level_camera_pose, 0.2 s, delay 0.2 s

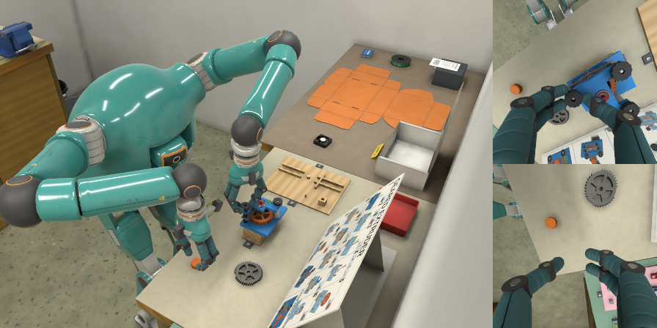R -112 804 639, -1 100 1, 75 1 -66, 29, tips 0 -24 145, 12 22 146, -12 23 146. L 3 811 818, 0 100 1, 91 0 41, 19, tips 0 18 146, 12 -17 147, -12 -19 147. Base. Camera 1783, 0 64 77, 100 -1 0
R472701410499600501575501434029t500500500i500500500m500500500 L501703454500600501591500541019t500500500i500500500m500500500 B500500500

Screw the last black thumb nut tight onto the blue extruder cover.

R472701410499600501575501434030 L501703454500600501596500473001t500480492i500514495m500517495
